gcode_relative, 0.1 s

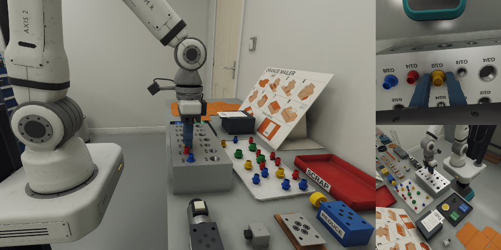R 391 15 894, -1 0 -100, -4 100 0, 24. Base. Camera 350 -456 1114, 8 94 -34, 100 -8 1

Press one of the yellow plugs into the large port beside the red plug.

G91 G1 X1.6 Y0.2 Z9.9 A0.0 B0.0 C0.0 S24.3
